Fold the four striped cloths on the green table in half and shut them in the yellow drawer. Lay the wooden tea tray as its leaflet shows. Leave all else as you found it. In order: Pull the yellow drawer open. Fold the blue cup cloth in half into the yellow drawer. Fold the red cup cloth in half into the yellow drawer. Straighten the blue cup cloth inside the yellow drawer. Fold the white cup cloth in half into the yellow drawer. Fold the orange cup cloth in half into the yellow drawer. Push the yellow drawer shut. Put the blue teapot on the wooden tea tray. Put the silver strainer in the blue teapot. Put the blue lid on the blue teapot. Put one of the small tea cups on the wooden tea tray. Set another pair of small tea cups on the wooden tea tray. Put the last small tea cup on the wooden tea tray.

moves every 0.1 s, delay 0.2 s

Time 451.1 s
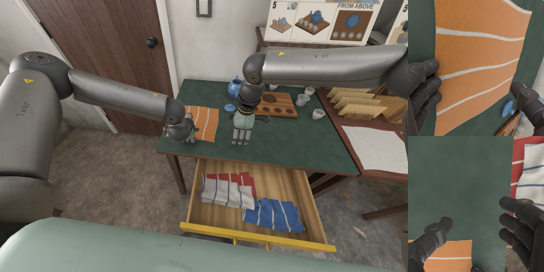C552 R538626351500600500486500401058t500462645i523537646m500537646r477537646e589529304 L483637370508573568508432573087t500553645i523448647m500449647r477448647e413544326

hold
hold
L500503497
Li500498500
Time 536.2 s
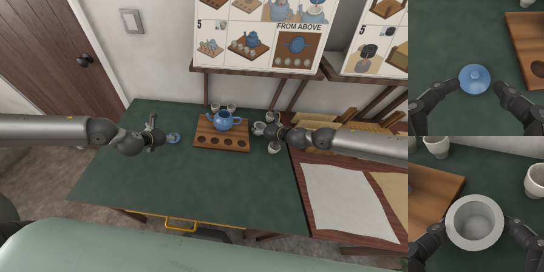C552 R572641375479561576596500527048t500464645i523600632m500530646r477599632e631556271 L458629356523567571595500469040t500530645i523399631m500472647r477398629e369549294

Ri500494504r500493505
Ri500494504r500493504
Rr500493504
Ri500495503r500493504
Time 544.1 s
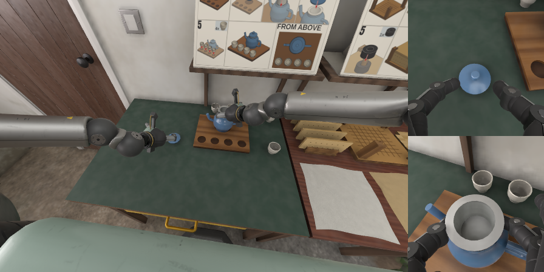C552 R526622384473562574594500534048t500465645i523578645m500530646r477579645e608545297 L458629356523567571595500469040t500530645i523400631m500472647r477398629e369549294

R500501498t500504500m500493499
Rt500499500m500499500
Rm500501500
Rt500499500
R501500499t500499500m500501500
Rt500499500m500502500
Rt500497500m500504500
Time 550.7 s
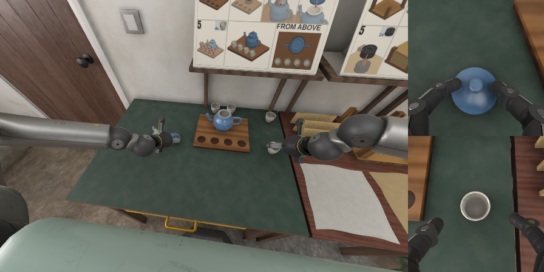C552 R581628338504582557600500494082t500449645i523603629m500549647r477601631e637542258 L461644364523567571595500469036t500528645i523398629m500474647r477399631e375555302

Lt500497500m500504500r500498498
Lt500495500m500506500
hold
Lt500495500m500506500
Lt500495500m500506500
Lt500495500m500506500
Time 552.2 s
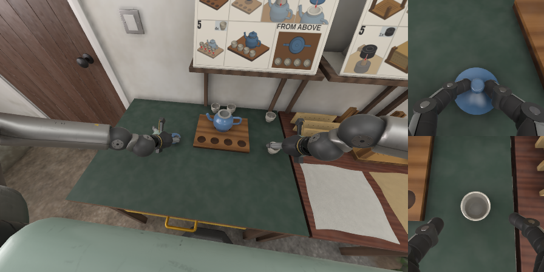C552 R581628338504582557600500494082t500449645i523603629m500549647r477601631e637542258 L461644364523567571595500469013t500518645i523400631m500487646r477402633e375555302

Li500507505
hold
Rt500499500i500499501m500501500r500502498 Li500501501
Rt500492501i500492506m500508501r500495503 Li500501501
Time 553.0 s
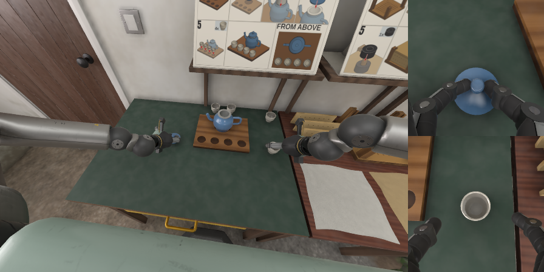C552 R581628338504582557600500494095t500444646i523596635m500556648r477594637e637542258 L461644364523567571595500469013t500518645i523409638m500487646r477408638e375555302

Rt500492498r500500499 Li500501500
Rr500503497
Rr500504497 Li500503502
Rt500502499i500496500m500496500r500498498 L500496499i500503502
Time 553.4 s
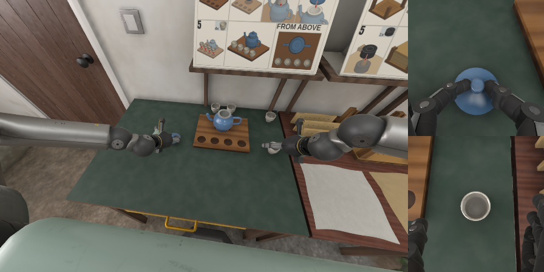C552 R581628338504582557600500494126t500428646i523575646m500573647r477573649e637542258 L461644364523567571595500469013t500518645i523408637m500487646r477408638e375555302

Rt500507500i500493500m500493500r500494498 L500490499
Rt500510500i500490500m500490500r500491498 L501485499
Rt500511500i500490500m500489500r500493498 L502484498e502490501
Rt500509500i500489500m500489500r500493499 L503484498
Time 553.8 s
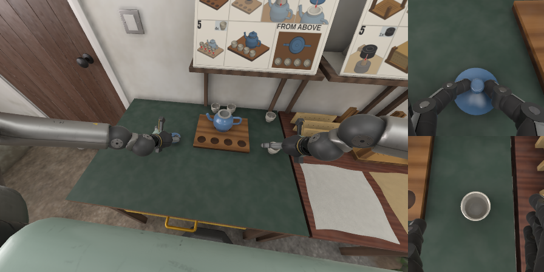C552 R581628338504582557600500494124t500428645i523570647m500570647r477569649e637542258 L461642364523567571595500469013t500518645i523411639m500487646r477408638e375555301

Rt500508500i500489500m500489500r500492499 L503485499500499501500
Rt500506500i500489500m500489500r500490499 L505484500500498501500t500495498i500501501m500506498r500498499
Rt500506500i500489500m500488500r500490500 L508485499500498500500t500494498i500503502m500508498r500499499
Rt500506499i500489500m500490500r500490500 L512484500500497500500i500504502m500509497r500501500
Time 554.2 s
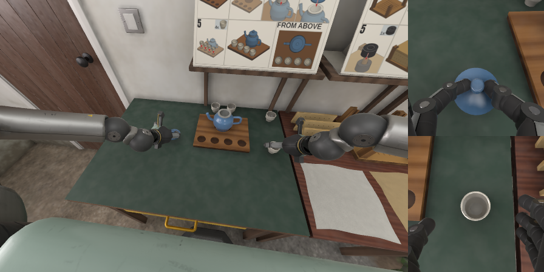C552 R581627338504582557600500494100t500439646i523557647m500557647r477559647e637542258 L462634364523567571595500469013t500518645i523412640m500487646r477408638e375550302

Rt500507499i500496500m500495500r500490500 L516484500500497500500t500493497i500504502m500511496r500502502
R500499499t500508499i500496500m500496500r500496500 L519485501500497500500t500492497i500504502m500512495r500506504
Rt500509500i500497500r500496500 L521485501500497500500t500495498i500505502m500508497r500507504
Rt500499500i500498500r500499500 L522485501500497500500t500497499i500502501m500505498r500503502
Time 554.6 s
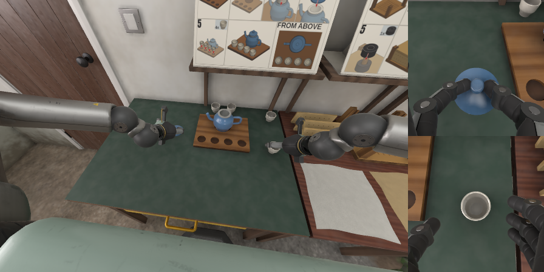C552 R581627338504582557600500494080t500447645i523546647m500545647r477546647e637542258 L468627364520567572596500473013t500517644i523416642m500487647r477409638e384545310

Rt500503501i500496500m500496500r500496500 L522487501500497501500i500498499
Rt500501500i500499500m500499500r500498500 L522488501500496501500i500495498r500500499
Rt500505500 L522489501500496500500i500495498r500499499
Rt500503500i500499500m500500499r500499500 L522490501500496500500i500497498e539489517
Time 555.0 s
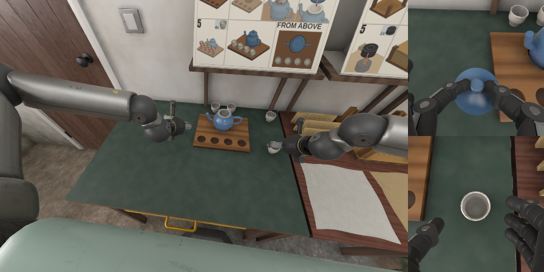C552 R581627338504582557600500494075t500450645i523544647m500543647r477544647e637542258 L476622365517567572597501477013t500518644i523418643m500487647r477413641e395541318

Rt500506500i500497500m500498500r500497500 L522491501500495500500i500498499e543489516
Rt500502500i500501500m500501500r500500499 L524492500500495500500e544487513
Rt500502500i500499500m500500501r500499500 L524492501500495500500e544483509
Ri500502500m500502500r500502500 L524492502500495500500i500499499e545479505
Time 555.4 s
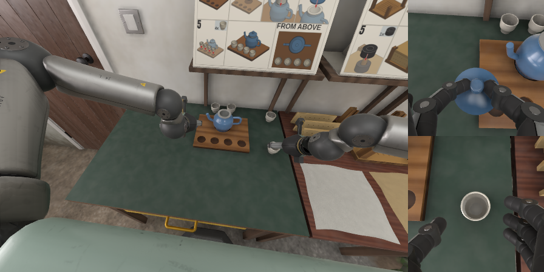C552 R581628338504582557600500494070t500454645i523542647m500541646r477542647e637542258 L486619366512567573599501483013t500518644i523413641m500487647r477412640e412536325

L523493501500495500500e544479502
Rr500501500 L523494501500496500500e542481499
L522495502500496500500e539484497
L521497503500496500500e538486495
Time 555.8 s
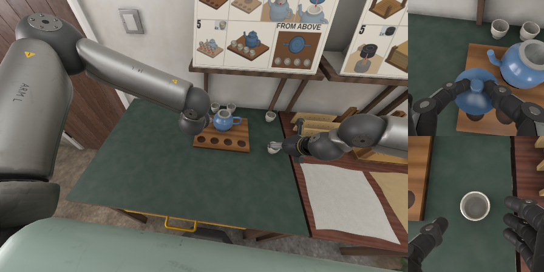C552 R581628338504582557600500494069t500455645i523542647m500542647r477543647e637542258 L497616366507567574600501490013t500518644i523412640m500487647r477412640e432528327

L520498503500496500500e536488494
L519498503500497500500e531492494
L519498503501498500500e524498496
L518498503500498499500
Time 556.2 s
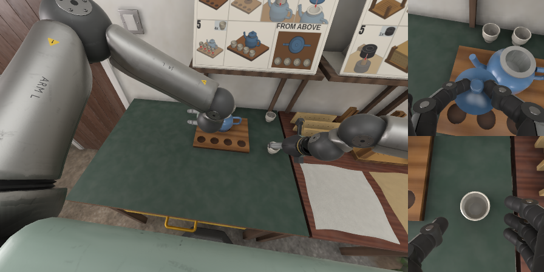C552 R581628338504582557600500494070t500455645i523543647m500543646r477543647e637542258 L506615368502567574600501496013t500518644i523411639m500487647r477412640e448521325

L517499503500498499500e519502497
L516499504500498500500e523497494
L515499504e522496493
L513498504501498500500
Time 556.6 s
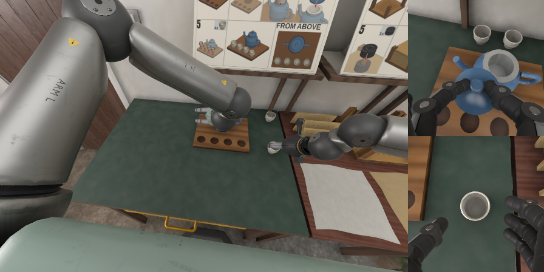C552 R581628338504582557600500494070t500455645i523543647m500543646r477543647e637542258 L515615370500567574600500500013t500518644i523411639m500487647r477412640e458520323

L512498503
L509499502500499499500
hold
hold
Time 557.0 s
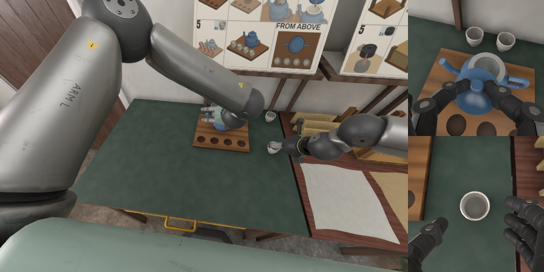C552 R581628338504582557600500494070t500455645i523543647m500543646r477543647e637542258 L521615372498567574600501503013t500518644i523411639m500487647r477412640e466520321

hold
hold
hold
hold
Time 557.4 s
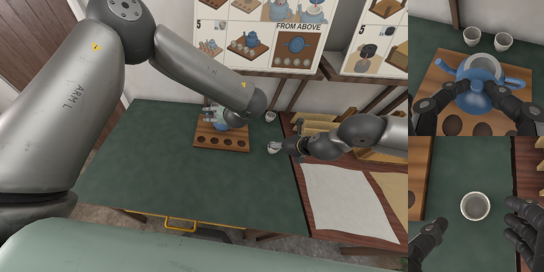C552 R581628338503582557600500494070t500455645i523543647m500543646r477543647e637542258 L522615372498567574600500503013t500518644i523411639m500487647r477412640e467520320

L498499500
hold
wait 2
L499498501
L500498504
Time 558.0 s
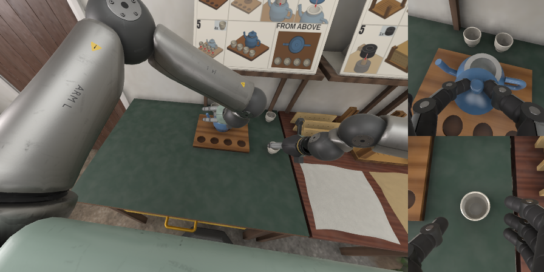C552 R581628338504582557600500494070t500455645i523543647m500543646r477543647e637542258 L522615372498567574600500503013t500518644i523411639m500487647r477412640e466520320

L500499506
L500500507
L500499508
L501499509
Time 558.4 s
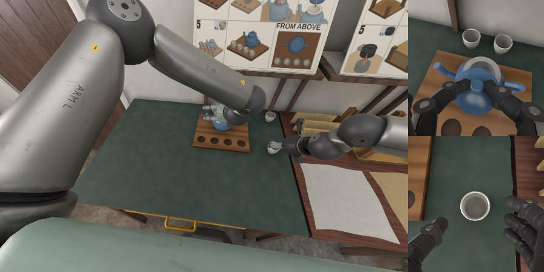C552 R581628338504582557600500494070t500455645i523543647m500543646r477543647e637542258 L522615374498567574600500503013t500518644i523411639m500487647r477412640e466521321

L501499509
L501499508
L501499507
L501499507
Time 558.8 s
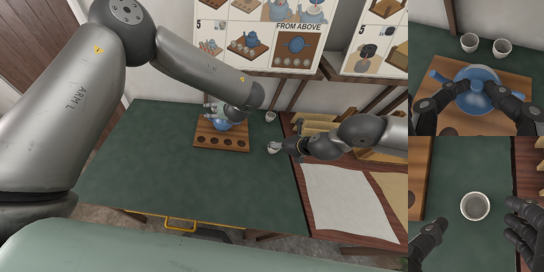C552 R581628338504582557600500494070t500455645i523543647m500543646r477543647e637542258 L523615379498567574600500503013t500518644i523411639m500487647r477412640e466522321

L500500506
L500501504
L500500502
L499499500
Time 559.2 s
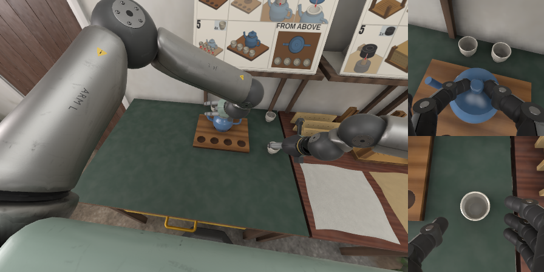C552 R581628338503582557600500494070t500455645i523543647m500543646r477543647e637542258 L524615382498567574600500503013t500518644i523411639m500487647r477412640e466523321

hold
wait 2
L499500500
L499501500
L499502499
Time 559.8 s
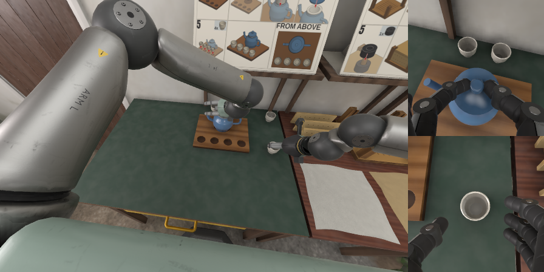C552 R581628338504582557600500494070t500455645i523543647m500543646r477543647e637542258 L524615382498567574600500503013t500518644i523411639m500487647r477412640e466523321

L499502499
L499501499
L499501499
L499502499
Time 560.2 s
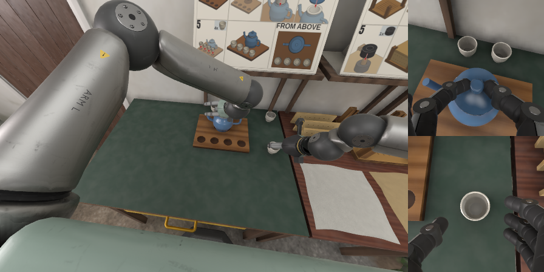C552 R581628338504582557600500494070t500455645i523543647m500543646r477543647e637542258 L524616383498567574600500503013t500518644i523411639m500487647r477412640e467524322

L499502499
L499501499
L499501499
L499501499
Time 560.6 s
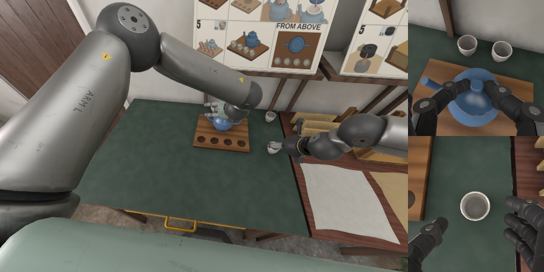C552 R581628338504582557600500494070t500455645i523543647m500543646r477543647e637542258 L524618382498567574600500503013t500518644i523411639m500487647r477412640e467525322

L498501499
L498501499
L499501499
L499501499
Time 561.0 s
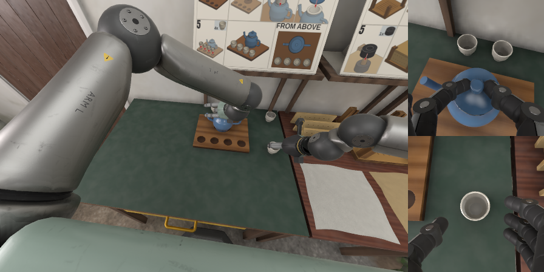C552 R581628338503582557600500494070t500455645i523543647m500543646r477543647e637542258 L524618382498567574600500503013t500518644i523411639m500487647r477412640e467525322

L499500499
hold
hold
Lt500498499m500503499
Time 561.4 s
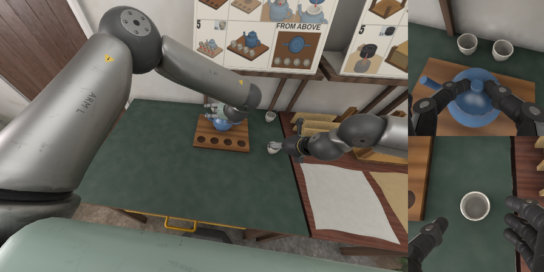C552 R581628338504582557600500494070t500455645i523543647m500543646r477543647e637542258 L524619383498567574600500503014t500518645i523411639m500487647r477412640e467526322

Lt500499500m500500501
Lt500501500m500499500
Lm500499500
Lt500501500m500499500
Lt500502500m500498500
Lt500506500i500499499m500494500r500499499
Lt500509500i500493495m500487499r500492495
Li500490493r500489492
Lt500505500i500490493m500493500r500489492
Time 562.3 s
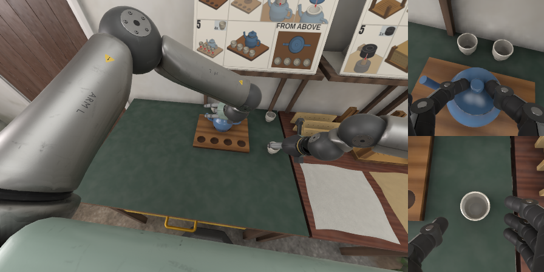C552 R581628338503582557600500494070t500455645i523543647m500543646r477543647e637542258 L524619382498567574600500503022t500522645i523411639m500482647r477412640e467526322

Lt500502500i500492494r500493494
Li500495496r500495496
hold
Lr500498498
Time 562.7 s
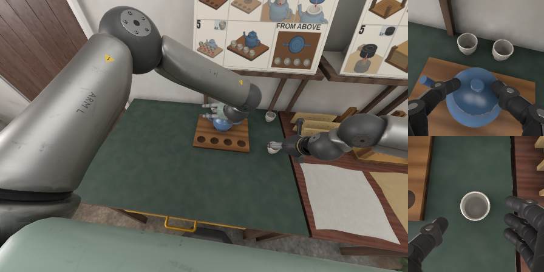C552 R581628338503582557600500494070t500455645i523543647m500543646r477543647e637542258 L524619382498567574600500503037t500528645i523400631m500473647r477400631e467526322

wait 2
Rt500501500i500499500m500499500r500499500 L499493493t500504500m500497500
Rt500505500i500498500m500497500r500497500 L500487486t500507500m500494500
Rt500501500i500499500m500499500r500499500 L500486484m500494500
L499488485500499500500
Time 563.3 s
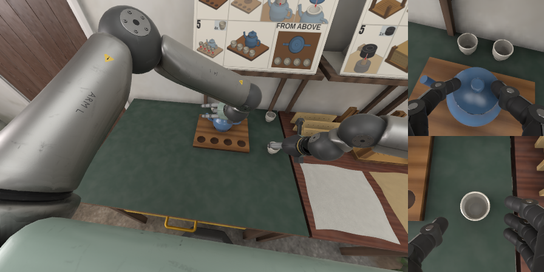C552 R581628338503582557600500494070t500455645i523543647m500543646r477543647e637542258 L524618381498567574600500503037t500528645i523398630m500473647r477398629e467525322

L497491488499497497500
L496494489499496494500
L493495490499495493500
L491496489498494492500
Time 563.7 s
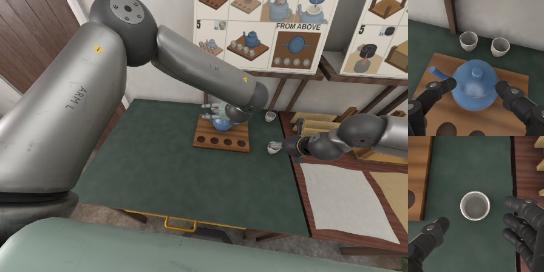C552 R581628338503582557600500494067t500457645i523542647m500541646r477541647e637542258 L524613376498567574600498505049t500534645i523398630m500468647r477398629e466521321

L490496490498493491500
L488496491498493491500
L487497493498494491500
L487498494498494491500
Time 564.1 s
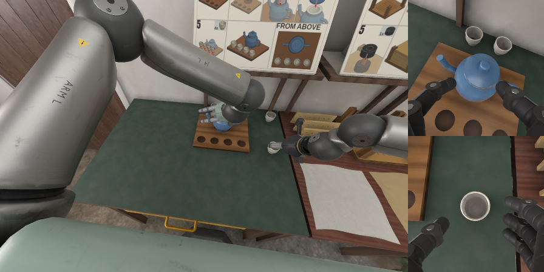C552 R581628338503582557600500494067t500457645i523542647m500542646r477541647e637542258 L521612371499569572598487514049t500534645i523398630m500467647r477398629e461520322

L486498496498493491500
L486499498498492490500e483499502
L487499499497492490500
L487499500497493490500
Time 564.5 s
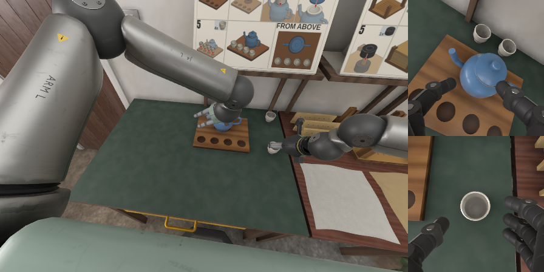C552 R581628338503582557600500494067t500457645i523542647m500542646r477541647e637542258 L516611369502572570594474524049t500534645i523398630m500467647r477398629e453519323

L487499501496493490500
L486499502496493490500
L485499502496492489500
L485500502496492489500
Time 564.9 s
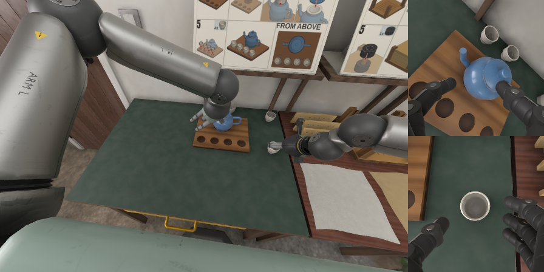C552 R581628338503582557600500494067t500457645i523542647m500542646r477541647e637542258 L510611370506575566584461537049t500534645i523398630m500467647r477398629e441520325

L485500502496492489500
L484500502496492488500
L483499502496492488500
L484499503496492489500
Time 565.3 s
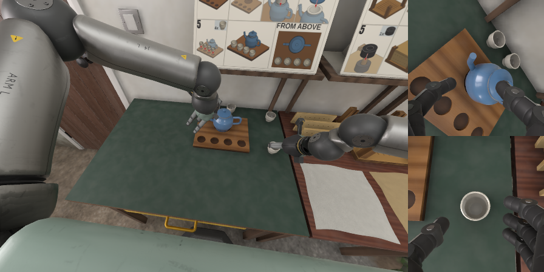C552 R581628338503582557600500494067t500457645i523542647m500542646r477541647e637542258 L505611371510577563573452548049t500534645i523398630m500467647r477398629e432521325

L484500502496493489500
L484500502496492488500
L485500503496492488500
L486500503496492488500
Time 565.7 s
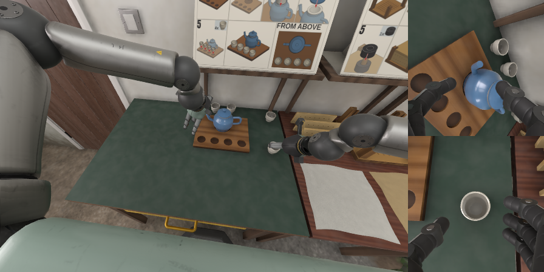C552 R581628338503582557600500494067t500457645i523542647m500542646r477541647e637542258 L498611372516579559558444560049t500534645i523398630m500467647r477398629e419525324

L486500503496492488500
L487501502496492489500
L488501502496492489500e480509493
L490500503495492488500e480508492
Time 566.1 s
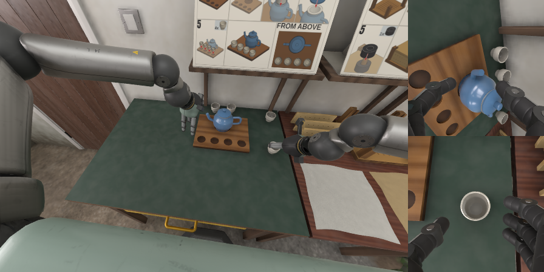C552 R581628338503582557600500494067t500457645i523542647m500542646r477541647e637542258 L492611374523579556539439569049t500534645i523398630m500467647r477398629e407529321

L491500503494492489500
L492501504494491490500
L492501505494491490500
L492502505493492490500
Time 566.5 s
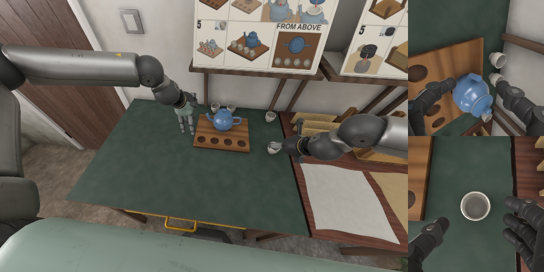C552 R581628338504582557600500494067t500457645i523542647m500542646r477541647e637542258 L488612375529579553519441578049t500534645i523398630m500467647r477398629e398533318

L493503506493492491500
L493503507493492491500
R500501500 L494503507493493491500
R500503501 L494504508493493491500
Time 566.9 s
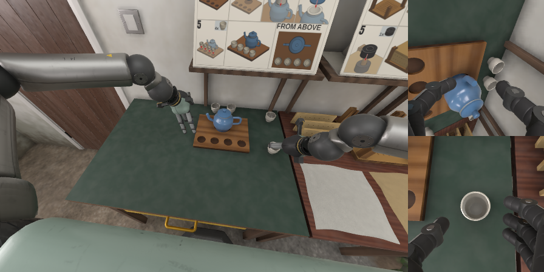C552 R581628338504582557600500494067t500457645i523542647m500542646r477541647e637542258 L485614378534580549501448585049t500534645i523398630m500467647r477398629e394537316

R499505502 L494504509494492491500
R499505503 L495504509494492491500
R500505503 L495505509494493492500
R500506503 L495505509494493492500
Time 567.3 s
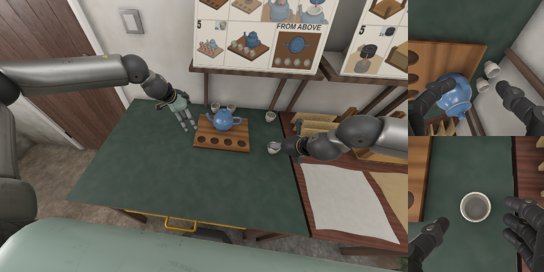C552 R581630338504582557600500494067t500457645i523542647m500542646r477541647e637543259 L483616382539580545484458589049t500534645i523398630m500467647r477398629e391541315

R500507503 L496505509494493492500
R499507503 L497505510495493492500
R499507503 L497505510495493493500
R500507503 L497505509495494493500
